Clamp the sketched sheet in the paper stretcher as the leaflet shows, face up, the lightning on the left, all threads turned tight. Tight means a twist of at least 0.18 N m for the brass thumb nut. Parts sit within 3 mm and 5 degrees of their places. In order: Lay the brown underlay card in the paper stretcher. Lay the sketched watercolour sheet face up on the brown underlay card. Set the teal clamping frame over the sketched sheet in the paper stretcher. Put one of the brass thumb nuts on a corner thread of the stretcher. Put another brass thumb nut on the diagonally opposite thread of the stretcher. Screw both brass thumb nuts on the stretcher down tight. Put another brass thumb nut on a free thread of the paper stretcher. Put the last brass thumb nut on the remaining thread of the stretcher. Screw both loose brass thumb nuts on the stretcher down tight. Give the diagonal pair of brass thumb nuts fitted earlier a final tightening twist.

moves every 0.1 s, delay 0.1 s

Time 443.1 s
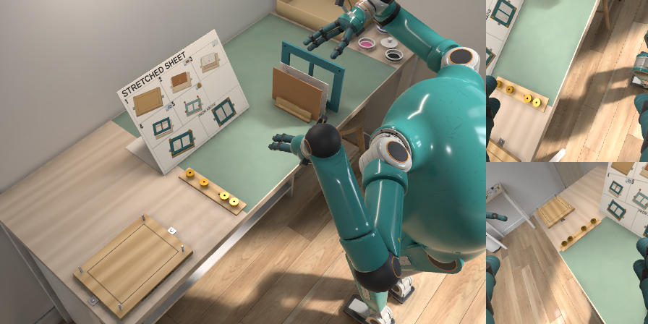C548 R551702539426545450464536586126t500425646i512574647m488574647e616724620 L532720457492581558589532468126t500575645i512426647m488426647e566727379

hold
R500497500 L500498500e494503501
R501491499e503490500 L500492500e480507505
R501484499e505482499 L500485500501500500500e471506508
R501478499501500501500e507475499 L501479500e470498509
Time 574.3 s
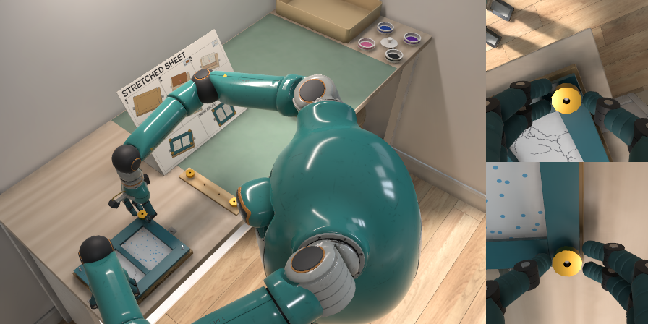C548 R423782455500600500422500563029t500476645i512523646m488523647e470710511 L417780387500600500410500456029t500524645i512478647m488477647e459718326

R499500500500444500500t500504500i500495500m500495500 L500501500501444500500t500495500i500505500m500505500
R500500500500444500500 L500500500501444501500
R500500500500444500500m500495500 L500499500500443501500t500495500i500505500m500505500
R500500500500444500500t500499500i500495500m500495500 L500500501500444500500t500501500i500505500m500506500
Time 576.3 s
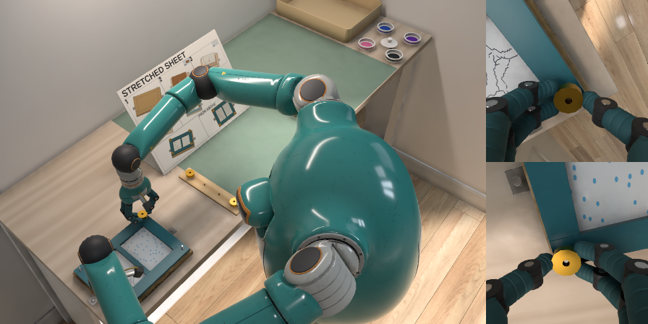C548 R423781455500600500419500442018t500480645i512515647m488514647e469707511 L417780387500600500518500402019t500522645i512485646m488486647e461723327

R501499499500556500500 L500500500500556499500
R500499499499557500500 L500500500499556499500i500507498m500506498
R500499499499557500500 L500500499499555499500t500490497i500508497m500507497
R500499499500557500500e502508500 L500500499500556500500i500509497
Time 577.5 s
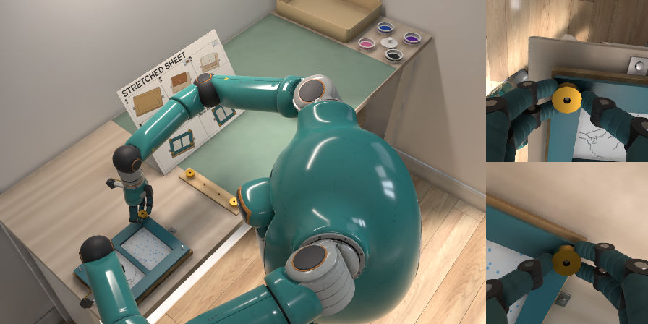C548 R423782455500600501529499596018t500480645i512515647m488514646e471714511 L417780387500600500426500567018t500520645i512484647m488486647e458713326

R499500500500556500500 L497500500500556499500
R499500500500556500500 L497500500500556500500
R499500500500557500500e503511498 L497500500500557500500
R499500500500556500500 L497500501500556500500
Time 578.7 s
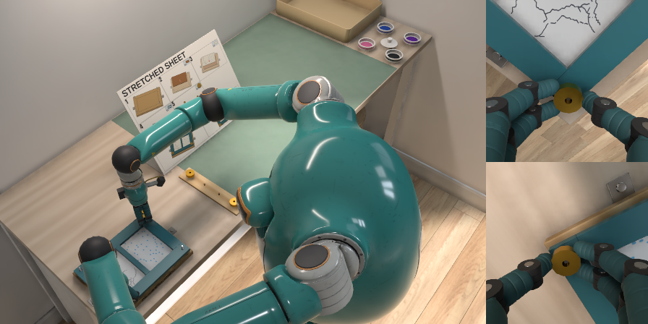C548 R423782455500600500533500406018t500479645i512514646m488514647e474725509 L417781386500600500600500491018t500521645i512485646m488487646e456706326

R501501501500548500500t500499500i500501500m500501500e504513495 L500500501500548499500t500501500i500499500m500499500
R501501500500510500500t500497500i500502500m500502500 L500500501500510500500t500502500i500498500m500498500
R501500500500468500500t500496500i500503500m500503500 L500500501500468500500t500503500i500497500m500496500
R500500500500447500500t500495500i500504500m500504500 L501500501500448500500t500503500i500496500m500496500
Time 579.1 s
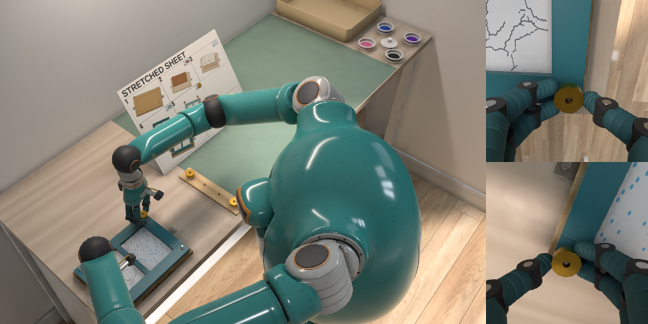C548 R423782455500600500478500402021t500478646i512516647m488516647e475729507 L417780386500600500580500440021t500523646i512483646m488486647e456705326

R500500500500444500500t500498500i500507500m500508500 L500500500500444501500t500503500m500497500
R500500500500444500500t500501500m500508500 L500499500500444501500t500501500i500497500m500497500
R500499500501443500500m500507500 L500499500501443501500t500498500i500497500m500495500
R500499500500444500500 L500500500501444501500
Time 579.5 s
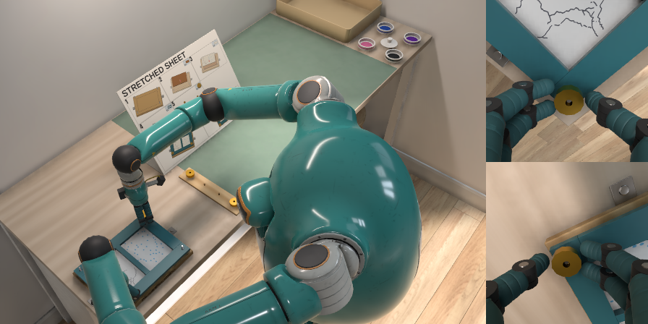C548 R423782455500600500547500411029t500474646i512521647m488521647e474724509 L417781387500600500600500506028t500526646i512480646m488482647e456707326

R500500500500444500500m500501500 L500500500500444501500
R500500500500445500500m500498500 L500500500500445501500
R500499500500444500500 L500500500501444501500
R499499500500444500500m500498500 L500500500501444501500
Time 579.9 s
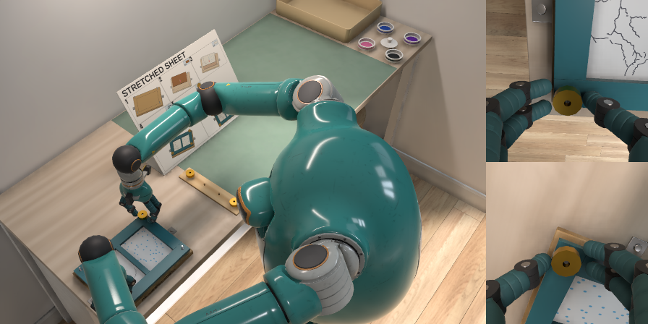C548 R423782455500600500599500485031t500476646i512523647m488525647e473720510 L417780387500600500555500583029t500524646i512477646m488478647e457709326

R500499500500444500500i500499500 L500500500500444501500
R500500500500443500500 L500500500500443501500
R500500500500444500500 L500500500501444501500
R499500500500444500500 L500500500501444501500
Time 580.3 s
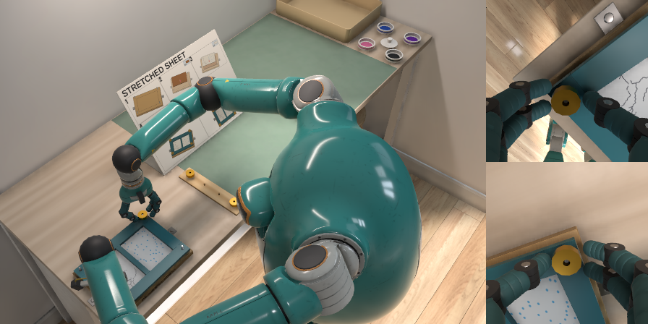C548 R423781455500600500577500564030t500476646i512523647m488523647e472716511 L417780387500600500475500597029t500524646i512477646m488477647e457711326

R500500500500444500500 L500500500500444500500
R500499500500445500500 L500500500500444500500
R500499500500444500500 L500500501501444501500
R500500500500444500500 L501500500501444501500
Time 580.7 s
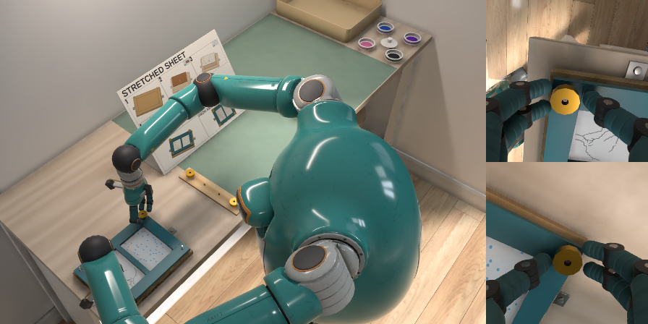C548 R423781455500600500505500600030t500476646i512523647m488523647e471713511 L417780387500600500411500546029t500524646i512477646m488477647e458714326

R500500500500444500500 L500500500500444501500
R500500500500444500500 L500500500500444501500
R500500500500444500500 L500500500501444500500
R500500500500443500500 L500500500501443500500
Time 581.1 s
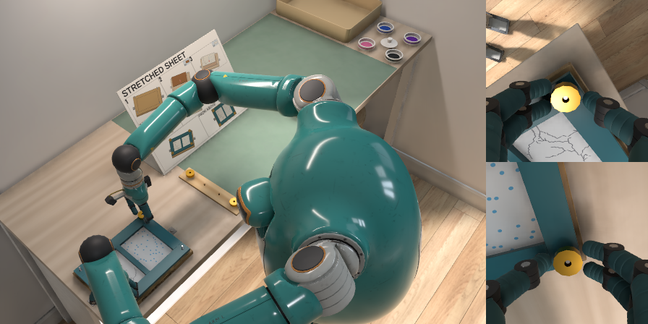C548 R423781455500600500437500578030t500476646i512523647m488523647e470710511 L417780387500600500403500476029t500524646i512477646m488477647e459717326

R499499500500443500500t500504500i500496500m500496500 L500499500500443501500t500495500i500503500m500504500
R500500500501444500500t500505500i500495500m500495500 L500500500500444501500i500504500m500505500
R500500500501445500500t500505500i500495500m500495500 L500500501500445501500t500495500i500504500m500505500
R500500500500444500500t500499500i500495500m500495500 L501500501501444500500t500500499i500504500m500505500
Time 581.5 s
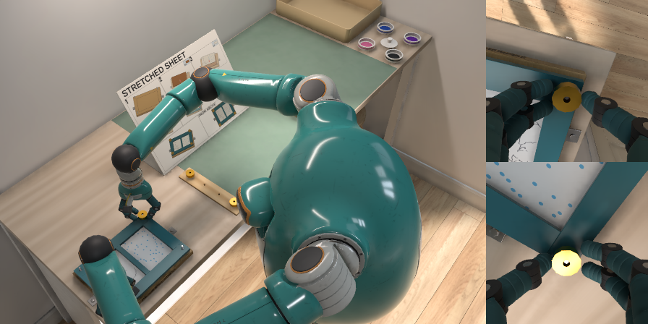C548 R423781455500600500400500505026t500478646i512521647m488522647e470708511 L417780386500600500453500412026t500522646i512478646m488479647e460720327

R499500501500447500500t500499500i500495500m500495500 L501500500501448501500i500504500m500505500
R499499500500466500500i500495500m500495500 L500500501500467500500t500500499i500504500m500505500
R500500500i500495500m500501500 L500500501500488500500i500504500m500505500
Rt500505498i500498499m500498499 Lt500499500i500504500m500500499
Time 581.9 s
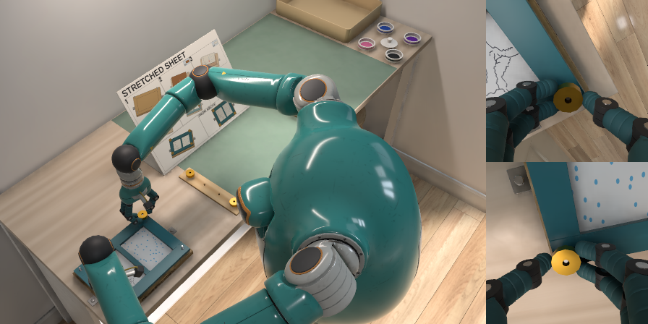C548 R423781455500600500425500434021t500478646i512516647m488516647e469706511 L417780386500600500528500404022t500523646i512483646m488484647e461724327

R501500500t500509497i500496498m500495498 Lt500499500i500499500m500502499
R501500500500504500500t500511496i500494497m500493497 L500500500500504500500t500494498i500503499m500505498
R500500500500522500500t500515495i500490496m500489496 L500500500500523500500t500486495i500508496m500511496
R500500500500542500500t500516494i500488495m500487495 L500500500500543500500t500480492i500514494m500516494
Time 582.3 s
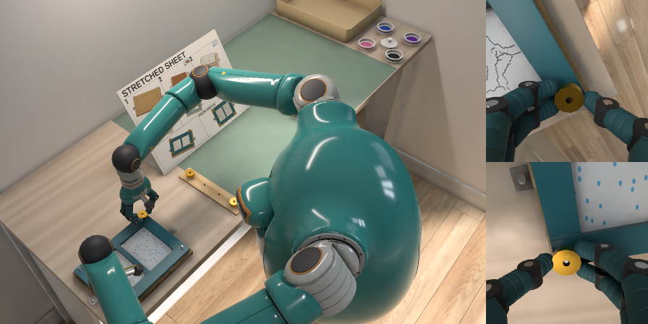C548 R423781455500600500426500433019t500479645i512515647m488516646e469707511 L417780387500600500530500405021t500523646i512485647m488485647e461724327

R500499500500551500500t500516494i500488495 L500500500499553499500t500479492i500515494m500516494
R500499500499553500500 L500500500499555499500t500479492
R500500500499554500500 L500500499499554499500t500479491i500516493m500516493
R500500500500554500500 L500500499500555499500t500485494i500512495m500511495
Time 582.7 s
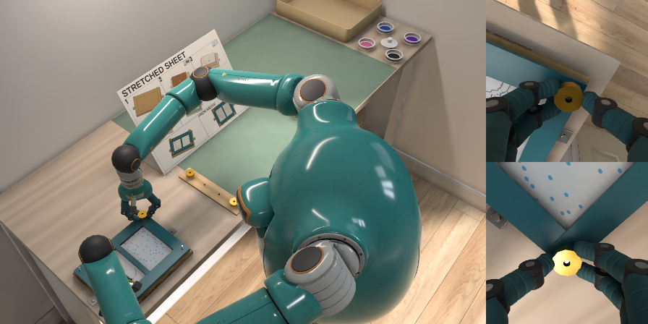C548 R423781455500600500400500496017t500481645i512514646m488515646e470708511 L417780387500600500460500408017t500521645i512485646m488488646e460720327

R500500500500554500500t500518493i500486495m500486495 L500500499500555499500
R500500500500554500500t500516493i500487495m500487495 L499500499499555500500t500483493i500514494m500513494
R500500500500553500500t500518493i500486495m500486495e502508500 L499500499499555500500t500481492i500516494m500516494
R500500500500554500500t500520491i500484493m500484493 L499500499500555500500t500479491i500519492m500517493
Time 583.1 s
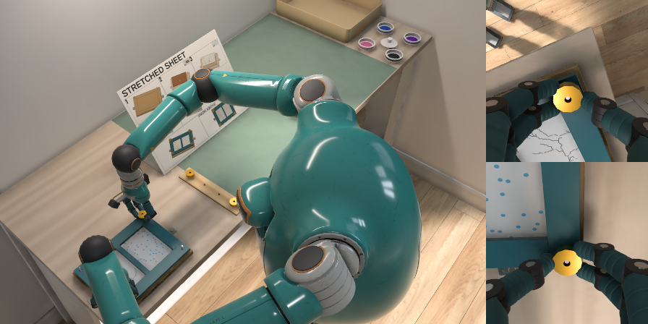C548 R423781455500600500428500569017t500481645i512514646m488515646e470710511 L417780387500600500406500466018t500521645i512485646m488487646e459717326

R500500500500554500500t500518492i500485494m500485494 L498500499500555500500
R500500499500554500500t500515494i500488495m500488495 L498500499499555500500
R500500499500554500500t500516494i500487495m500487495 L498500499499555500500
R500500500500554500500t500519492i500485494m500485494 L497500499500555500500
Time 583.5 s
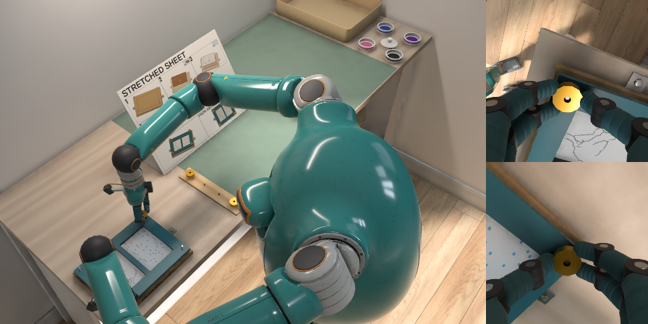C548 R423781455500600500499500600017t500481645i512514646m488515646e471713511 L418780387500600500411500546017t500520645i512485646m488487646e458714326

R500500500500554500500t500517493i500486494m500486495 L497500499500556500500
R500500499500553500500t500519492i500485494m500485494 L497500500499555500500
R500500500500553500500t500517493i500486494m500486495 L497500500499554500500
R500500500500554500500i500487495m500487495 L497500501500556500500
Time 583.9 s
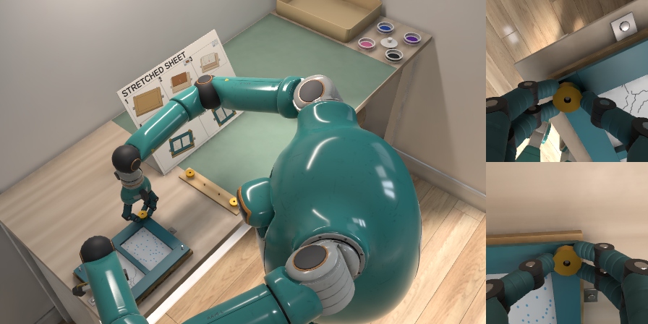C548 R423781455500600500571499571017t500481645i512514646m488515646e471715511 L418780386500600499473501596017t500520645i512485646m488487646e457711326

R500500500500554500500t500515494i500488495m500488495e503511499 L497500501500556499500
R500500500500554500500 L497500501500555499500
R500500500500554500500t500517494i500487495m500487495 L497500502500554500500
R500500500500550500500t500515494i500488495m500488495 L497500502500551500500
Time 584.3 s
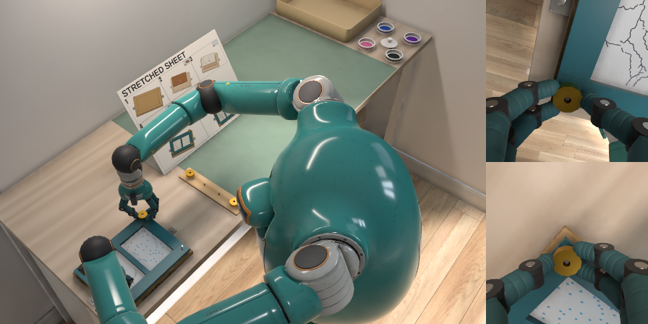C548 R423782455500600500600500508017t500481645i512514646m488515646e472719510 L418781386501600499544500590017t500520645i512485646m488487646e457709326

R500500500500531500500t500517493i500487495m500487495 L498500502500533500500
R500500500500512500500t500519492i500486494m500485494
Rt500521490i500484493m500484493 L498500503501502500500
Rt500522490i500483493m500483493
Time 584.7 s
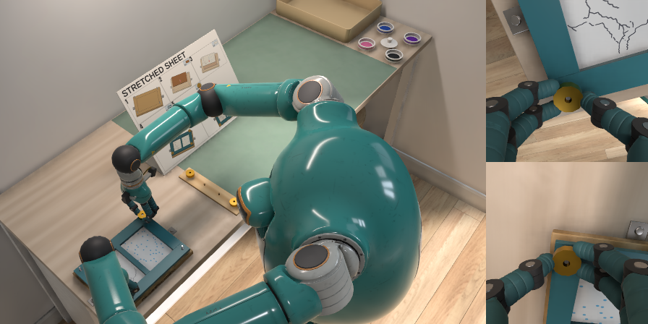C548 R423781455500600500588500452016t500481645i512514646m488515646e473721510 L417781386500600499586500551016t500520645i512485646m488488646e457707326

hold
R500500500t500523489i500482492m500482492 L499499503501503501500t500478490i500520491m500517492
Rt500525488 L499499503500515500500t500477489i500521490m500518492
R500500500500504500500i500481491m500481492 L498500503500528500500
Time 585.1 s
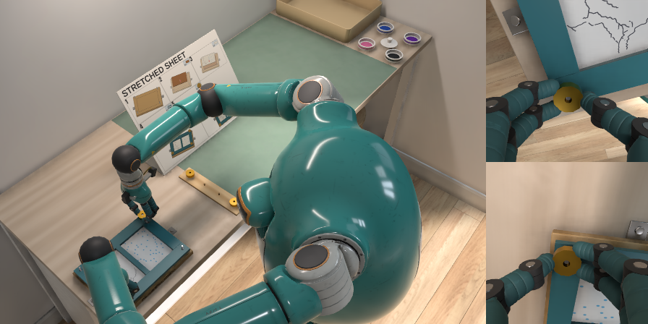C548 R423782455500600500588500452016t500481645i512513646m488514646e473721510 L417781386500600500587500549016t500520645i512485646m488488646e457707326

R500500500500522500500 L499500503500535500500
R500500500500538500500 L499499503501534500500
R500500500500529500500 L499499503501522499500
hold
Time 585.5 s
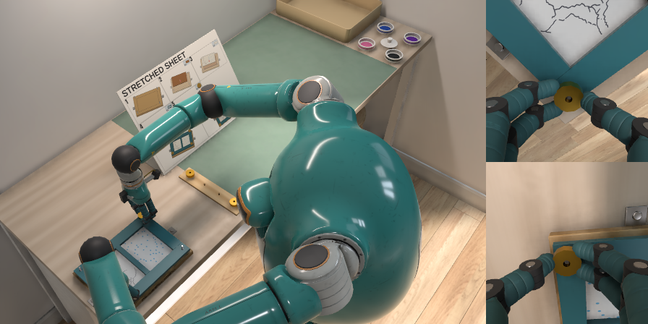C548 R423782455501600501570500429016t500481645i512513646m488514646e473723509 L417781386500600499600500506016t500520644i512485646m488490646e456706326

Lt500476489m500514493
R500500500500501500500
hold
L500499504500502500500
L500499504500510500500
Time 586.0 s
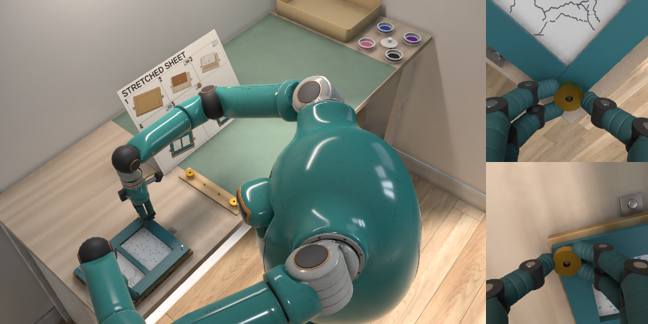C548 R423782455501600501563500422016t500481645i512513646m488514646e473723509 L417781386500600500600500499015t500520645i512485646m488490646e456706326

L500499504500517500500
L500499504501513500500
hold
hold
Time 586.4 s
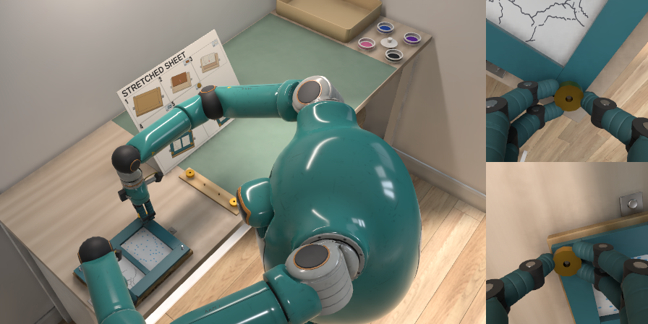C548 R423782455501600501563500422016t500481645i512513646m488514646e473723509 L417781386500600499599500483015t500520645i512485646m488490645e456706326

L500500500500500500500
hold
Li500523490m500513494
hold
Rt500521490i500484493m500483493 Lt500480492i500520492m500511496
Rt500509497i500493498m500493498 L500499502t500491497i500509497m500505498
R500499500t500499500i500501500m500501500 L500499504t500501500i500499500m500499500
Rt500498500i500502500m500502500 L500499504t500502500i500498500m500498500
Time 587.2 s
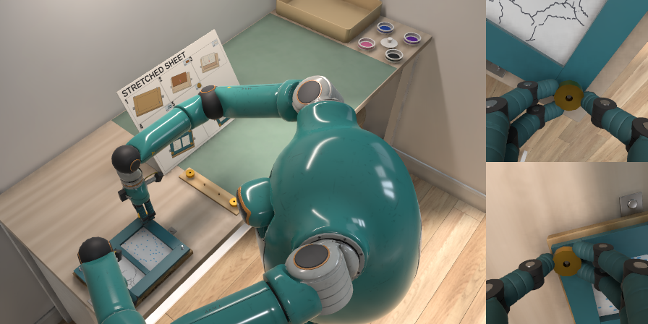C548 R423782455501600501563500422016t500481645i512513646m488515646e473723509 L417781386500600500599500483016t500521645i512484646m488490646e456706326

Rt500498500i500503500m500503500 Lt500502500i500497500m500497500
Rt500497500i500504500m500503500 Lt500503500i500496500m500497500
Rt500491500i500513500m500511500 Lt500509500i500491500m500485500
Rt500492500i500515500 Lt500510500i500491500m500482500
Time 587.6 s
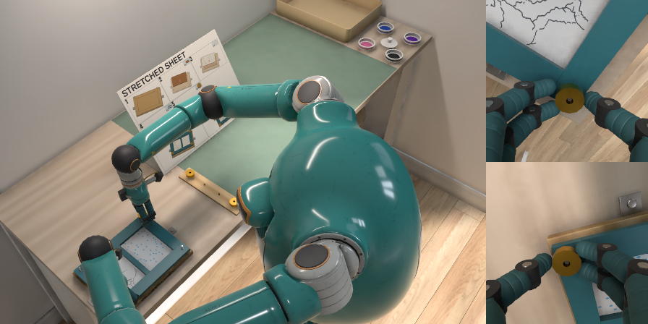C548 R423781455501600501563500422024t500477645i512517646m488518646e473723509 L417780387500600500598500483024t500525645i512481646m488486646e456706326

Rt500496500i500510500 Lt500505500m500486500
Ri500504500 Lt500499500m500494500
Lm500500501
R500498500i500499500 L500497500m500501500
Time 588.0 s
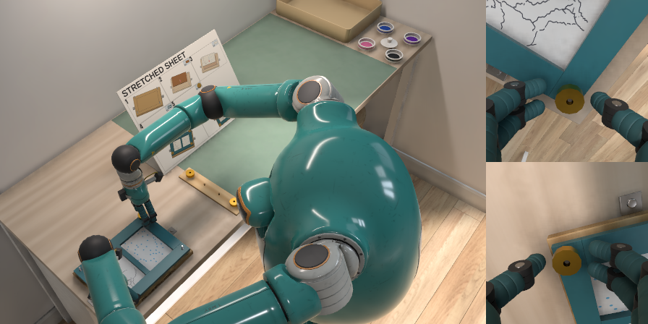C548 R423781455501600501562500422040t500471645i512529646m488528646e473723509 L417780387500600500598500483042t500531645i512473646m488471646e456706326

R500495500 L500494500m500501500
R500487500 L500487500
R500480500 L500481500
R500475500 L500476500
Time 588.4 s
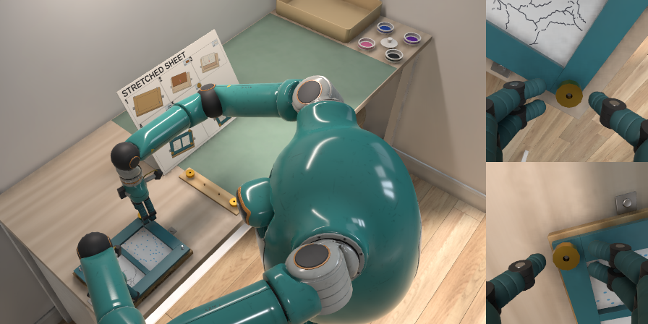C548 R423779455501600501562500422040t500471645i512528646m488528646e473722510 L417778387500600500598500483040t500530645i512472646m488472646e456704326

R500474500500499500500 L501474500500499500500
R500482500500482500500 L500481500500483500500
R500492500500460500500 L499492500501462500500
R500499500500447500500 L500500500501450501500
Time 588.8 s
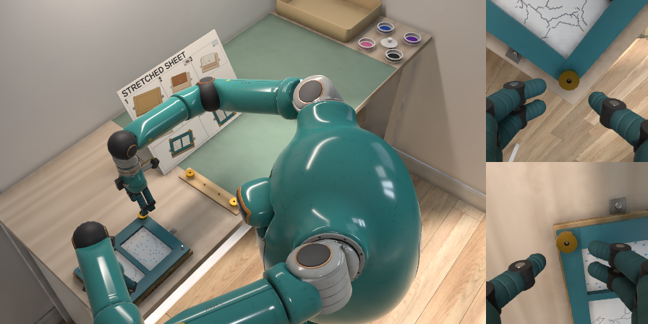C548 R423769455500600501570500429040t500471645i512528646m488528646e472717511 L417768387500600500600500492040t500529645i512472646m488472646e456700325

R499499500500445500500 L500501500500448501500
R500499500500445500500 L500499500500447501500
R500501500500445500500 L500500500501449501500
R500500499500445500500 L500500500501466500500
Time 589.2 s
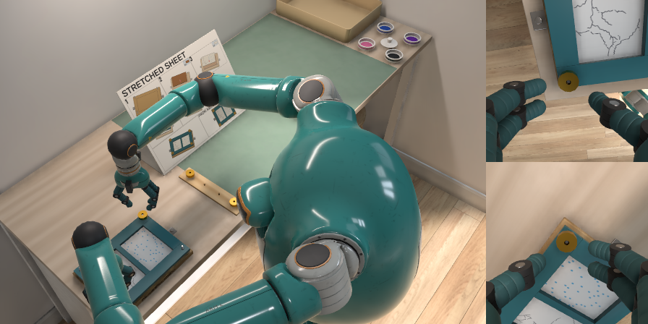C548 R423769455500600500599500511040t500471645i512528646m488528646e471713512 L417767387500600500571500570040t500529645i512472646m488472646e456701325

R500500500500446500500 L500500499500486500500
R500500500500464500500
R500500500500485500500
hold
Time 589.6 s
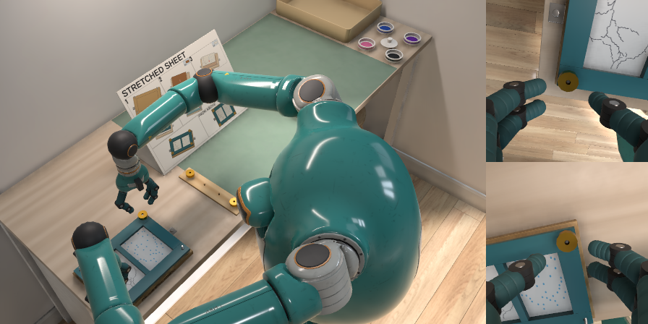C548 R423769455500600500574500568040t500471645i512528646m488528646e471710512 L417767387500600500554500584040t500529645i512472646m488472646e456701325

hold
R505495508502494504500 L505494492502496505500
R511490516504487508500 L510487485505491511500
R514487519504485509500 L513483481506490513500
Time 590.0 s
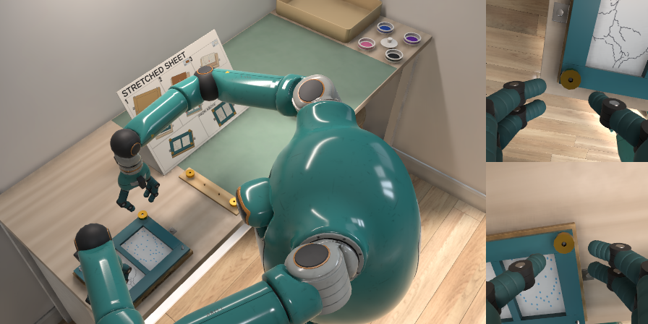C548 R423768456498600501571501571040t500471645i512528646m488528646e471710514 L417767386497600501553501585040t500529645i512472646m488472646e457701322

R513488519504485509500 L513483481506490513500
R511488520504485509500 L512485482506490513500
R511488520504485509500 L512485482506490513500
R512488519504485509500 L513485482506490512500
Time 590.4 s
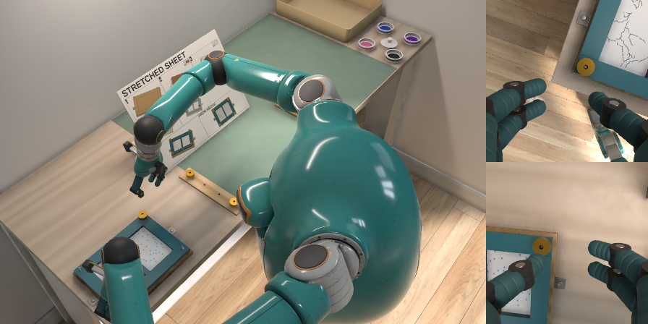C548 R429762464483598505552505585040t500471645i512528646m488528646e478705525 L422759378476597507538503592040t500529645i512472646m488472646e467696306

R513488519504485509500 L512484482506490512500
R512488519504485509500 L512484482505490512500
R512489520505485509500 L511485483505491512500e524487480
R512489520505485509500 L507491489503495508500
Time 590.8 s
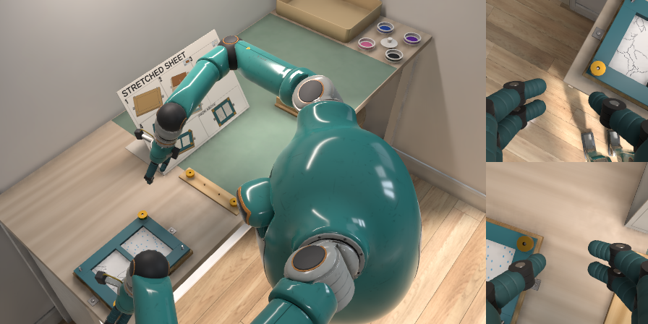C548 R433757473468595505531506595040t500471645i512528646m488528646e487701536 L427752370458590509524501597040t500529645i512472646m488472646e478692295

R512488520504485509500
R511488520504485509500
R510489518504486508500
R507493511503491505500
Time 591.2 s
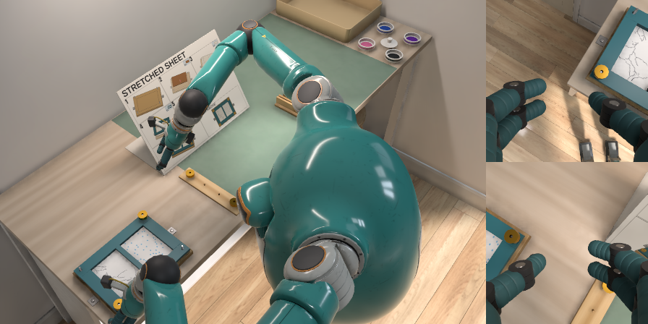C548 R438752481454589502508502600040t500471645i512528646m488528646e501695546 L429750367451586510519500598040t500529645i512472646m488472646e482690292

hold
R500501500
R499501500499500500500
hold
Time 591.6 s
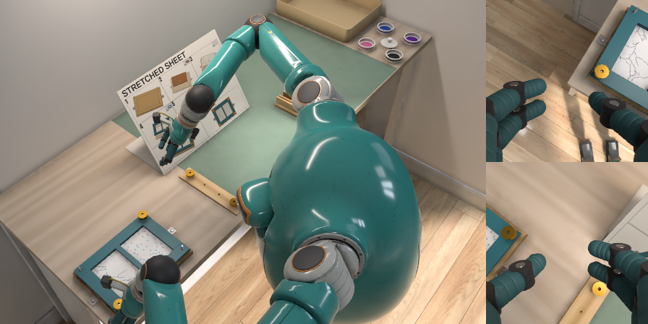C548 R440750484450587500500500600040t500471645i512528646m488528646e506692549 L429750367451587510519500598040t500529645i512472646m488472646e482690292

R500500501500500500500
B500500499
R500500500 L500500500 B500500493
B500501481
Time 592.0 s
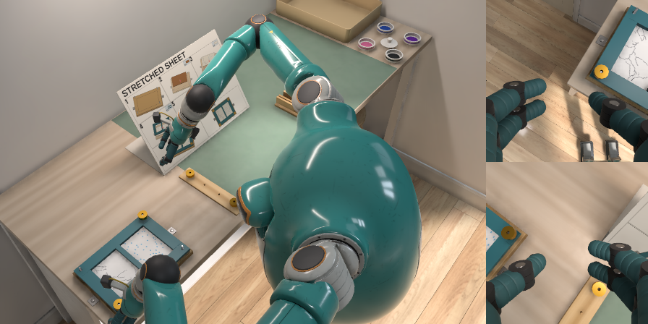C548 R440750484450587500500500600040t500471645i512528646m488528646e507692549 L429750367451587510520500598040t500529645i512472646m488472646e482690292

B501502467
B501503454
B501504444
B502505435
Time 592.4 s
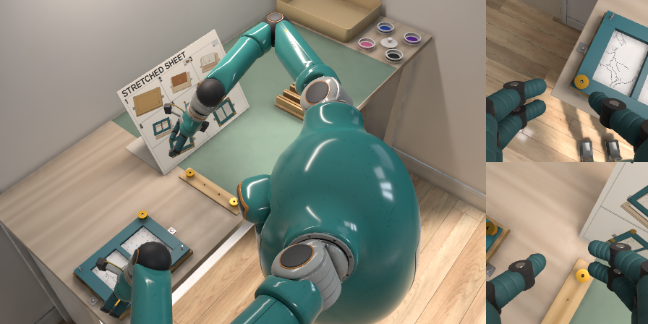C548 R448750494450587505511500599040t500471645i512528646m488528646e518692551 L424750379452587515530500595040t500529645i512472646m488472646e470690297

B502505429
B502505426
B502504426
B502504428
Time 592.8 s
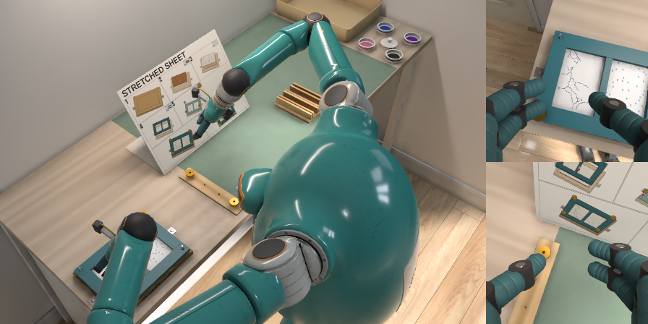C548 R466750510453587516532500595040t500471645i512528646m488528646e546692550 L418750403457587525550500587040t500529645i512472646m488472646e446690313

B501504433
B501504440
B501504449
B501503461
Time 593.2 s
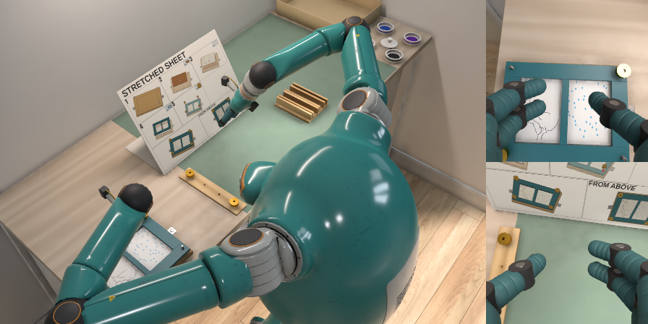C548 R485750522456587525550500587040t500471645i512528646m488528646e572692545 L417750426462587533566500575040t500529645i512472646m488472646e426690332

B501502475
B500500488
hold
hold
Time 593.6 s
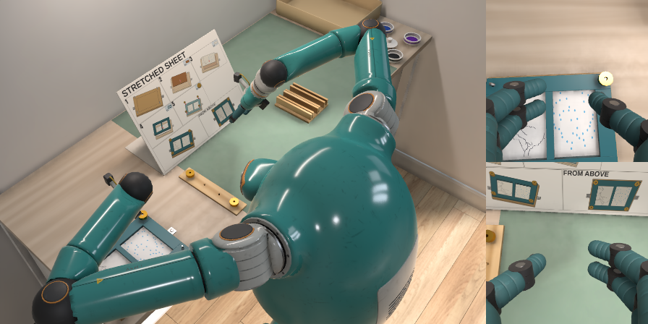C548 R491750525458587527555500583040t500471645i512528646m488528646e583692541 L417750433465587535571500571040t500529645i512472646m488472646e419690342

hold
hold
hold
hold
